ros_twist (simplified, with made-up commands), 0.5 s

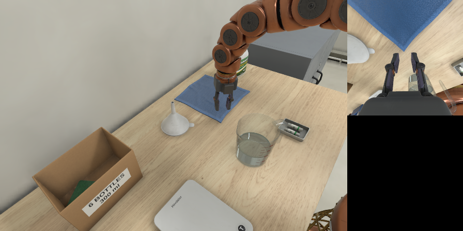R 629 -42 80, 1 0 -100, -70 -71 0, 30. Camera 335 492 611, 53 -49 -69, -74 -67 -9

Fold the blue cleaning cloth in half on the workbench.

twist: {linear: {x: 0.005, y: 0.002, z: -0.053}, angular: {x: 0.00, y: 0.00, z: 0.00}}
gripper: {position: 0.030}
